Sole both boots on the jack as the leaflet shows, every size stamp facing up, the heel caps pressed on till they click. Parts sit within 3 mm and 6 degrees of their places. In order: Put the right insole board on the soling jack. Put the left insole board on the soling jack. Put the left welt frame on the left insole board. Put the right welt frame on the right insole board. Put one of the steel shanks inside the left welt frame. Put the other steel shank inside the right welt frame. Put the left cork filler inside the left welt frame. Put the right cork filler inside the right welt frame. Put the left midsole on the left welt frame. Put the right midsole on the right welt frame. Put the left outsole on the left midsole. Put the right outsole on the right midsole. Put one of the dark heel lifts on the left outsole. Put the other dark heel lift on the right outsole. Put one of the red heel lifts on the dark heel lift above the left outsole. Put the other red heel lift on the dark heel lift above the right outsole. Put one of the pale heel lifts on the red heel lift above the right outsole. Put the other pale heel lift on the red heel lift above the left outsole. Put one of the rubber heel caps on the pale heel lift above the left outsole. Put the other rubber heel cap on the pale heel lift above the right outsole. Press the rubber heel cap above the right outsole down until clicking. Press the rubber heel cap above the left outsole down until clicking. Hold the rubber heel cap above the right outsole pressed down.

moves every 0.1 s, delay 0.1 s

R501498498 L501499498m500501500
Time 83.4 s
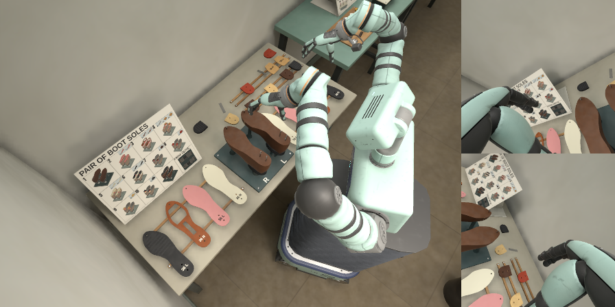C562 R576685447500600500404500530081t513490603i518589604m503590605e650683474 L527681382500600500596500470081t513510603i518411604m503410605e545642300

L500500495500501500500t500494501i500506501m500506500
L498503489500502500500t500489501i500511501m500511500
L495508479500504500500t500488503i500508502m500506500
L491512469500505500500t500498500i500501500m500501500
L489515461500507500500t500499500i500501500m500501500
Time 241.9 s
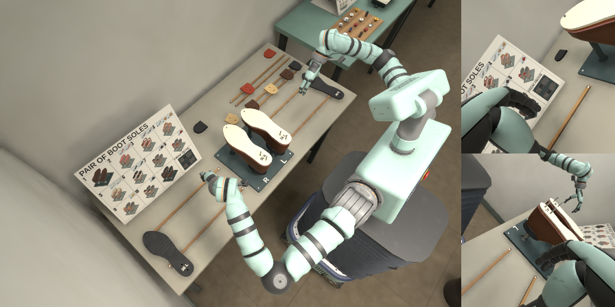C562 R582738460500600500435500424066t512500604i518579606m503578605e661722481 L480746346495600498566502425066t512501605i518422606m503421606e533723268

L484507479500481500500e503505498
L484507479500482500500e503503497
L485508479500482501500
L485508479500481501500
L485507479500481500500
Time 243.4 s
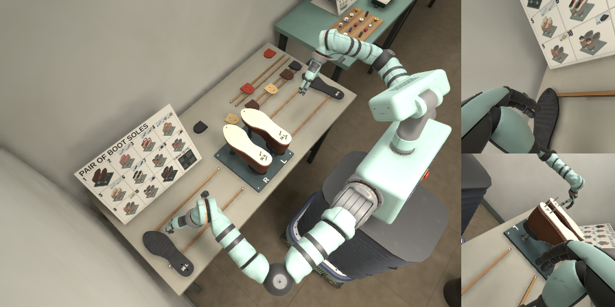C562 R581738460501600500435500424066t512500604i518579606m503578605e661722481 L453761313498600498597502523066t512501605i518422606m503421606e532725269

L488506483500482500500e492511513
L488507484500482500500
L488507484501481501500
L489507485501481501500
L489508485500482500500
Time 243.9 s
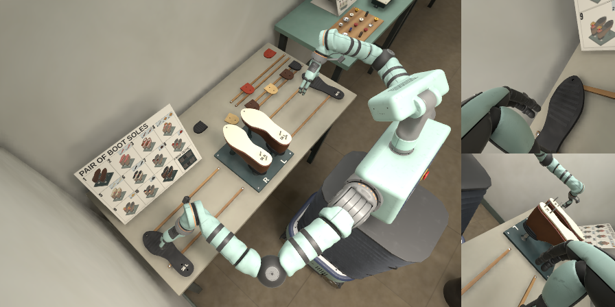C562 R581738460501600500435500424066t512500604i518579606m503578605e661722481 L446766304499600499583501556066t512501605i518422606m503421606e528729275

L489508485500482500500
L490510486501483500500
L492510489500487500500
L496510493500491500500
L499507496500495501500
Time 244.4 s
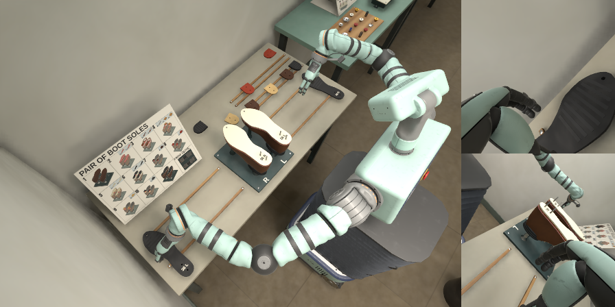C562 R581738460501600500435500424066t512500604i518579606m503578605e661722481 L440772298500600500565500576066t512500605i518422606m503421606e525732283

hold
hold
hold
hold
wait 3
L501504500
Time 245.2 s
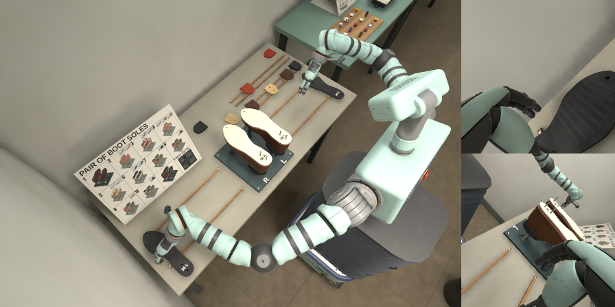C562 R581738460501600500435500424066t512500604i518579606m503578605e661722481 L440774297500600500563500577066t512500605i518422606m503421606e524733284

L501511500
L501516501
L501517501
L502513500
L502507500
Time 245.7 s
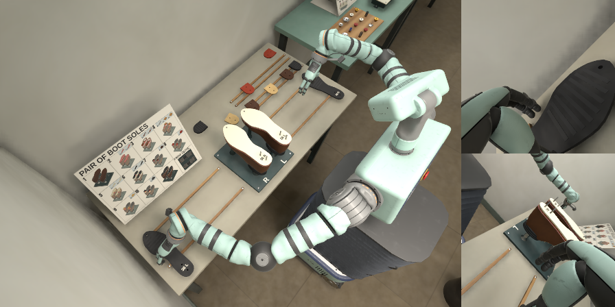C562 R581738460501600500435500424066t512500604i518579606m503578605e661722481 L440782297500600500563500577066t512500605i518422606m503421606e525736285

L502502500
hold
Lt500499500i500502500m500502500
Lt500497500i500504500m500505500
hold
Lt500497500i500503500
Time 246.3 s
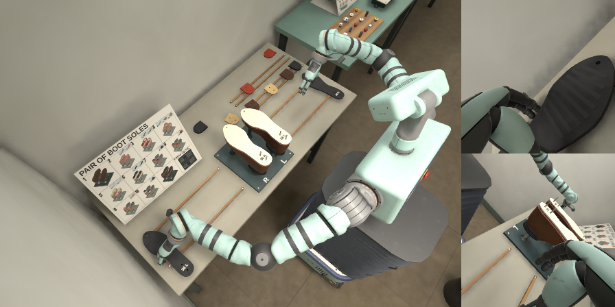C562 R581738460501600500435500424066t512500604i518579606m503578605e661722481 L440783297500600500563500577061t513498605i518424606m503425606e525737286

Lt500499500i500499500m501500500
Lt500495500i500503500m500502499
Lt501485500i500510500m500505499
Lt501475498i500517499m500509499
Lt501477498
Lt501476496i500518498m500508499
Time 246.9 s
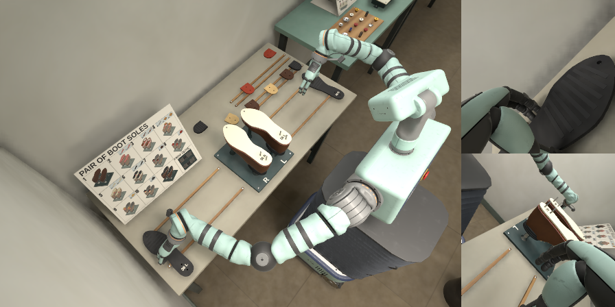C562 R581738460501600500435500424066t512500604i518579606m503578605e661722481 L440783297500600500563500577053t512493605i518427605m503429605e525737286

Lm500508499
L501498500t502477496i499518498
hold
hold
hold
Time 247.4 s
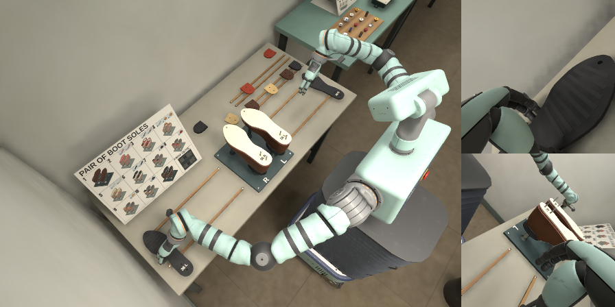C562 R581738460501600500435500424066t512500604i518579606m503578605e661722481 L440783297500600500563500577052t512493605i517428605m503430605e525737286

L502497500
L502495500
L501493499
L501491500
L502489500
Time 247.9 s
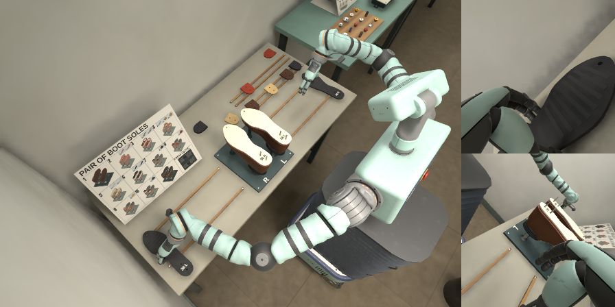C562 R581738460501600500435500424066t512500604i518579606m503578605e661722481 L440782297500600500563500577052t512493605i517428605m503430605e525736285

L502486500500499500500
L502482500
L501474500500498500500
L501465500
L502457500
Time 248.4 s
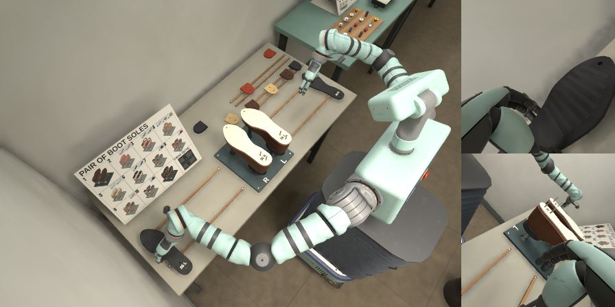C562 R581738460501600500435500424066t512500604i518579606m503578605e661722481 L440772297500600500562500579052t512493605i517428605m503430605e524734285

L502453500500501500500
L502455500500502500500
L502462500
L501472500
L501481500
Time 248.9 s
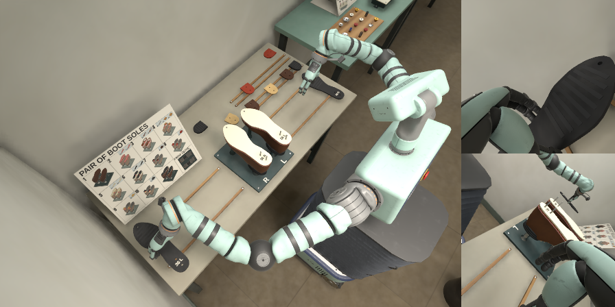C562 R581738460501600500435500424066t512500604i518579606m503578605e661722481 L440750297500600500563500578052t512493605i517428605m503430605e521724285

L502489500
hold
hold
hold
hold
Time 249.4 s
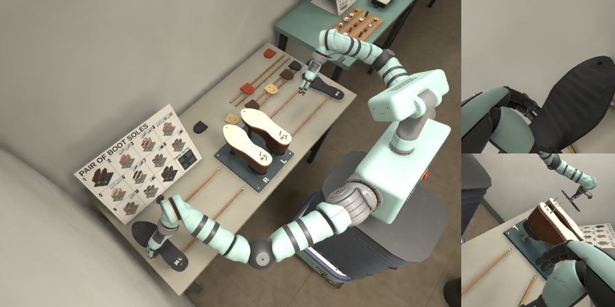C562 R581738460501600500435500424066t512500604i518579606m503578605e661722481 L440748297500600500563500578052t512493605i517428605m503430605e521723285

hold
L502498500
hold
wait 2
B500494500
B500484500
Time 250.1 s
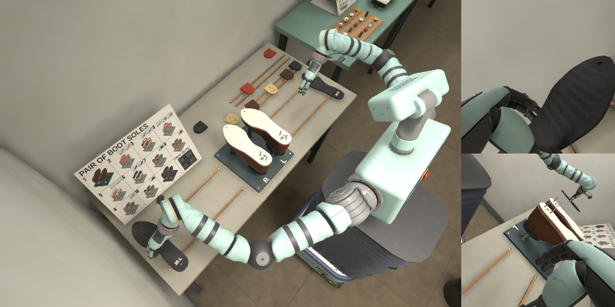C562 R582738460501600500435500424066t512500604i518579606m503578605e662722482 L440748298500600500563500578052t512493605i517428605m503430605e522723286

B500473500
B500463501
B500454501
B500447500
B501441500
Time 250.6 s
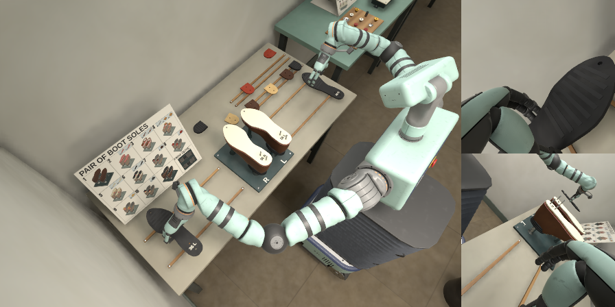C562 R597738476501600500435500424066t512500604i518579606m503578605e677722498 L455748314500600500563500578052t512493605i517428605m503430605e537723302

B501437501
B500435501
B500436501
B500438500
B500442500
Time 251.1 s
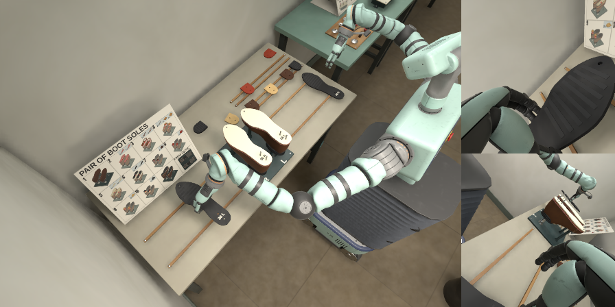C562 R620738503500600500436500424066t512500604i518579606m503578605e700722524 L479747340500600500563500578052t512493605i517428605m503430605e560723327

B500448501
B500456501
B500465500
B500476500
B500487500
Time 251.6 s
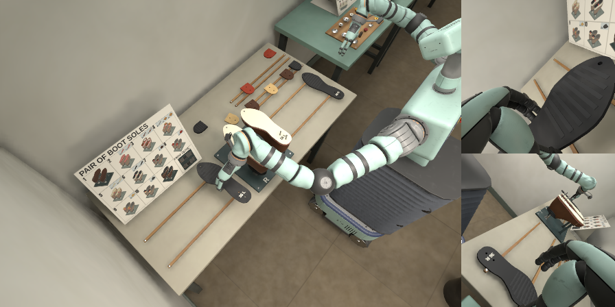C562 R635739520500600499436500423066t512500604i518579606m503578605e714722541 L495747356500600500562501578052t512493605i517428605m503430605e576723344

hold
hold
hold
hold
hold
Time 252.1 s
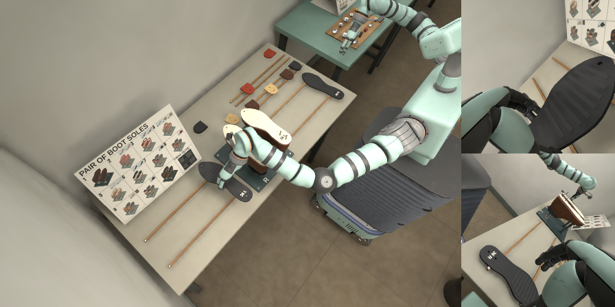C562 R635738519501600500436500423066t512500604i518579606m503578605e715722541 L495748356500600500562500578052t512493605i517428605m503430605e576723344

L507492506
L511488511500501500500
L516482519500503500500
L522476527500505500500
L528472533500507500500
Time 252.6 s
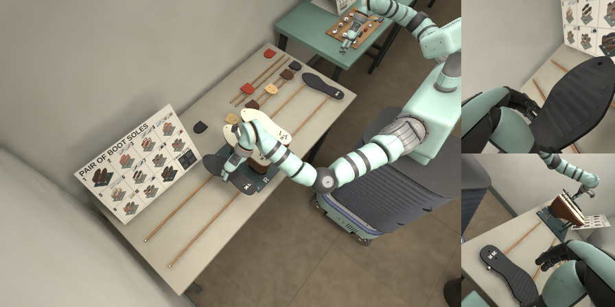C562 R635738519501600500436500423066t512500604i518579606m503578605e715722541 L501741365500600500566501575052t512493605i517428605m503430605e577722344

L530471537500509500500e500476495
L531474540500510500500e501462493
L532479541501509499500e501461497
L532485542501507499500e497467507
L531489544501504499500e494475514
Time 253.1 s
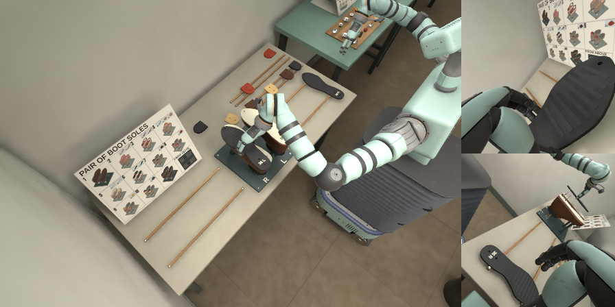C562 R636738519501600500436500423066t512500604i518579606m503578605e715722541 L517730387499600499577502564052t513493604i517428605m503430605e577705342

L531493545501499499500e490479523
L531496543501496499500e489482527
Re499499499 L525498535501495499500e492482525
Re499500501 L520500526501494500500e496474522
L517500522501494500500e501463522
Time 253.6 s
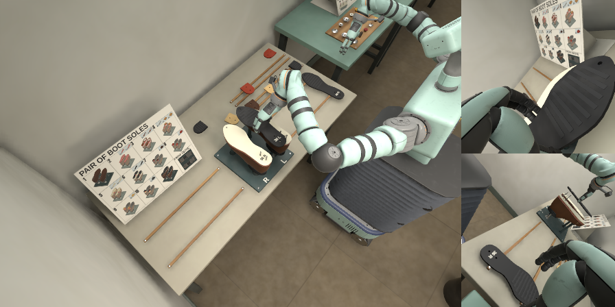C562 R635739520501600500436500423066t512500604i518579606m503578605e715722541 L530729406500600499573501568052t513493604i517428605m503430605e573696351

L514500518501494499500e504461521
L512501514500495499500e505467519
L509502508500496500500e504477516
hold
hold
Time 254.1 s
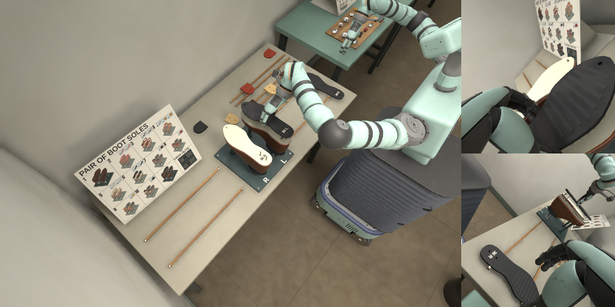C562 R636738520500600500436500423066t512500604i518579606m503578605e715722542 L536731414500600500567500574052t513493604i517428605m503430605e575678361

L501498499
hold
L501499500
L501503499501501501500
L501504499502501501500
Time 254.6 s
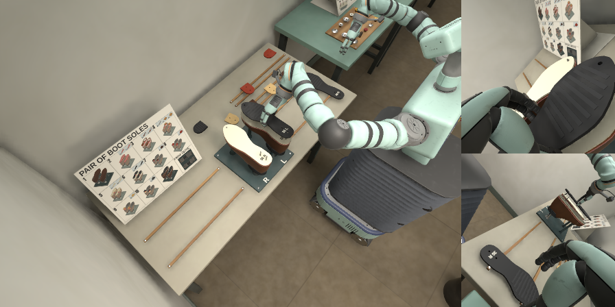C562 R635738520501600500436500423066t512500604i518579606m503578605e715722542 L536732414500600500567500574052t513493604i517428605m503430605e575678361

hold
hold
hold
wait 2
L501499498
hold
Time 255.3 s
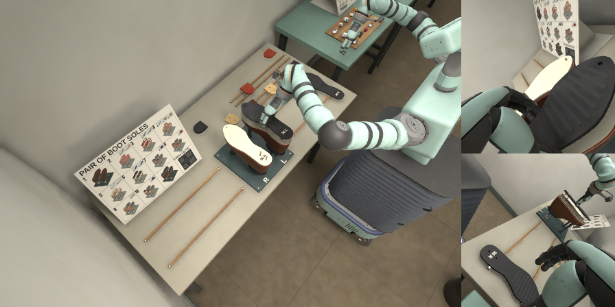C562 R635738520501600500436500423066t512500604i518579606m503578605e715722542 L536733414499600501568499574052t513493604i517428605m503430605e575679360

L501498499
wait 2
L501498500500500501500
L501498500501500501500
L501500500
L501502499
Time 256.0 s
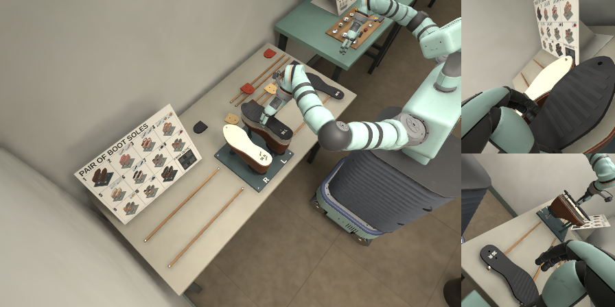C562 R635738520501600500436500423066t512500604i518579606m503578605e715722542 L536733414499600502568500574052t513493604i517428605m503430605e575679360

L501503499
L501502500
L502500500
hold
L501498499
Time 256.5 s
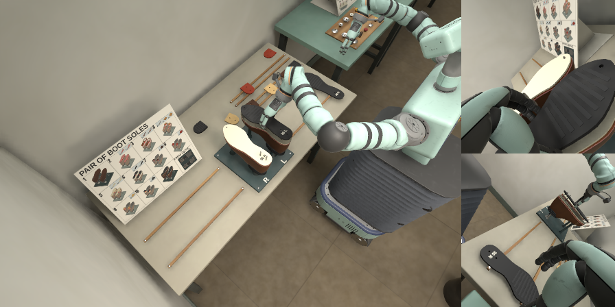C562 R635738520501600500436500423066t512500604i518579606m503578605e715722542 L536735414499600502568499574052t513493605i517428605m503430605e575679360

hold
L501499499
L501502499
L501506499
L502507499501500501500
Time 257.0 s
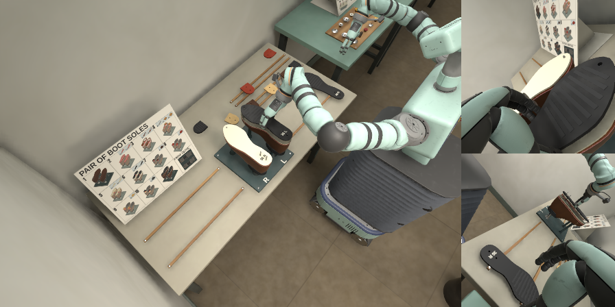C562 R635738520501600500436500423066t512500604i518579606m503578605e715722542 L536736414499600502567499574052t513493605i517428605m503430605e575680360

L502506500
L501504499
L501502499t501476497m500508498
L501500500
L501499500
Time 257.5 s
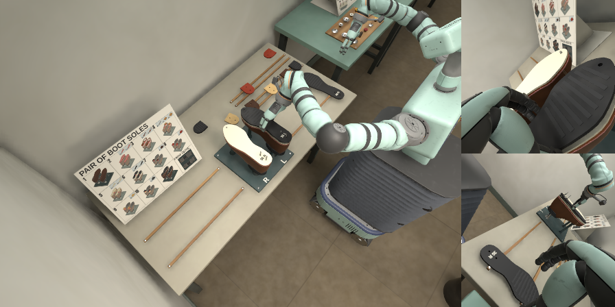C562 R635738520500600500436500423066t512500604i518579606m503578605e715722542 L536740414498600503567499574052t513493605i517428605m503431605e574681360

L501499499
L501499499500499500500
hold
hold
L502499500
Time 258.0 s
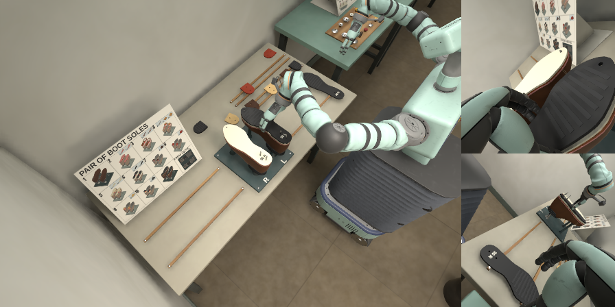C562 R635738520501600500436500423066t512500604i518579606m503578605e715722542 L536741414498600503567499574052t512494605i517428605m503431605e574681360

L501499500499501500500
hold
L501498499500500500500
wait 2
Lt501481498i500512499m501505499
Lt500494500i500504500m500502500
Lt500501500i500499500m500499500
Lt500501500i500499500
Lt500501500i500498500m500498500
Lt500501500i500498500m500498500
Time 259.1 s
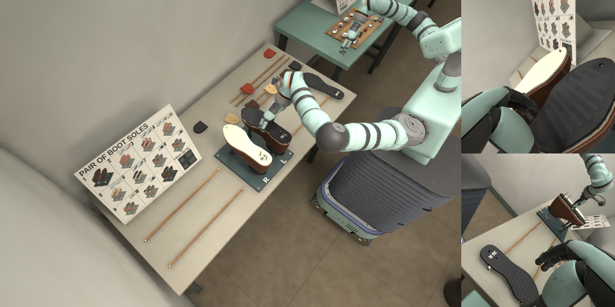C562 R635738520501600500436500423066t512500604i518579606m503578605e715722542 L535741414498600502567500574056t512497605i517426605m503430605e574681360

Lt500504500i500495500m500493500
Lt500505500i500495500m500493500
Lt500503500i500497500
Lt501500500
L501498500
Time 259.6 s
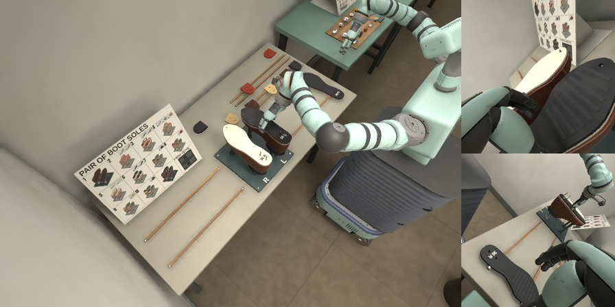C562 R635738520501600500436500423066t512500604i518579606m503578605e715722542 L536741414498600502567500574067t512501605i517421605m503422605e574681360

L502492500t500499500
L502485499
L502483499m501499501
L501484499
L501489499
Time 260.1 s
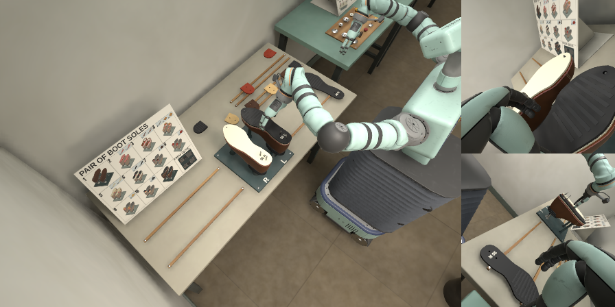C562 R636738520500600500436500423066t512500604i518579606m503578605e715722542 L536735414498600502567499574067t513500605i517421605m504421605e575679359

hold
hold
hold
B500502500
B500509500
B500519500
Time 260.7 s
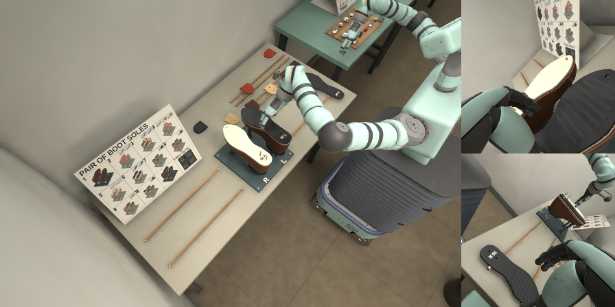C562 R635739519500600499436500423066t512500604i518579606m503578605e714722540 L536734414498600502567500574067t513500605i517421605m504421606e574679358

B500529500
B500538500
B500546500
B500553501
B500558501
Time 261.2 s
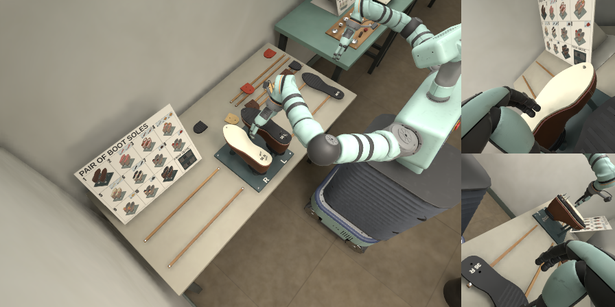C562 R624738507500600500436500423066t512500604i518579606m503578605e703722529 L524734401498600502567500574067t513500605i517421605m504421606e563679346

B500562500
B500565500
B500567501
B499566501
B499564500
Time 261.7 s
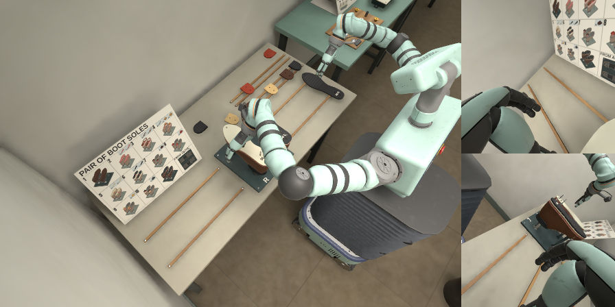C562 R597738478501600500436500423066t512500604i518579606m503578605e675722497 L498734372498600502567500574067t513500605i517421605m504421606e535679315

B500561500
B500557500
B500551501
B500544501
B500535500
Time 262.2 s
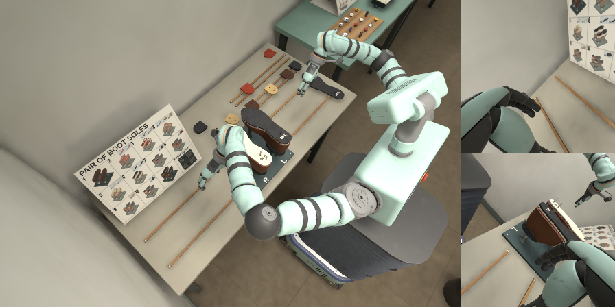C562 R576738454501600500436500423066t512500604i518579606m503578605e655722475 L476734347498600503567499574067t513500605i517421605m504421606e515679292

B500526500
B500517500
hold
hold
hold
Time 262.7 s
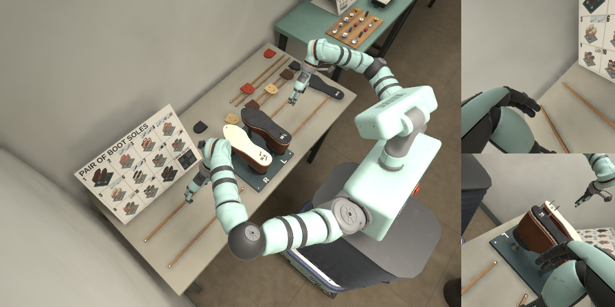C562 R569738446501600500436500423066t512500604i518579606m503578605e650722469 L470734340498600503567499574067t513500605i517421605m504421606e510679286

hold
hold
hold
hold
hold
